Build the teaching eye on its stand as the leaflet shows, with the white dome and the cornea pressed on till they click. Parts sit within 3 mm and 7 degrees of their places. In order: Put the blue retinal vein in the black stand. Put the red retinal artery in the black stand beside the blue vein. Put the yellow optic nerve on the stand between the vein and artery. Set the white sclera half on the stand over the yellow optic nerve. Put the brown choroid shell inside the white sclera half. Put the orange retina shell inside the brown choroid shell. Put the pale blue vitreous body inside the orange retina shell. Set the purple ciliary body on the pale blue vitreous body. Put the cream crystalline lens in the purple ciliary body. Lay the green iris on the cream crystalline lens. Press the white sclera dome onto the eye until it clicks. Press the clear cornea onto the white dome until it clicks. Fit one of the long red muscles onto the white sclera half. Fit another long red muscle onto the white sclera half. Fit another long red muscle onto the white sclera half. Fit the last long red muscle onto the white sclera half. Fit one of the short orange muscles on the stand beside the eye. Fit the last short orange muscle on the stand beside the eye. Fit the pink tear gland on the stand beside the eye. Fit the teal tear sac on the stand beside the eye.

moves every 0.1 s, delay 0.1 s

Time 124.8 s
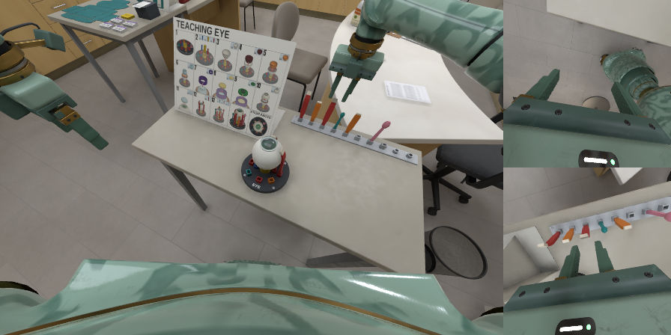C559 R566588361500600500590500456029e597533295 L413570305500600499589500455096e366528252

hold
R499507500500500499500
R499516501
R499525501
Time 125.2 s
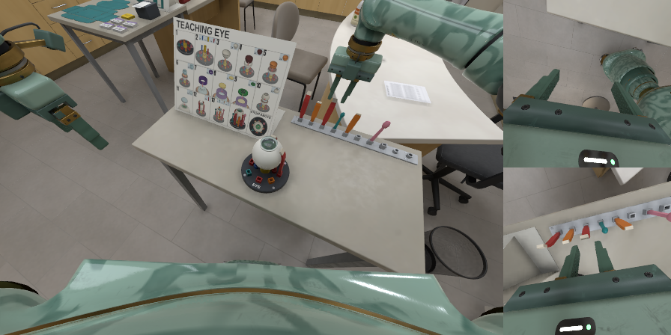C559 R566590361500600500590500456029e596534295 L413570305500600499589500455096e366528252

R500531500
R500527499
R500519499
R500509500
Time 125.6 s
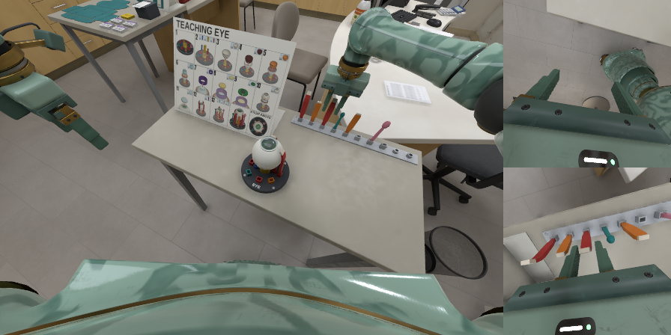C559 R566601361500600500590500456029e596540295 L413570305500600499589500455096e366528252

R500502500500500500471
hold
hold
hold
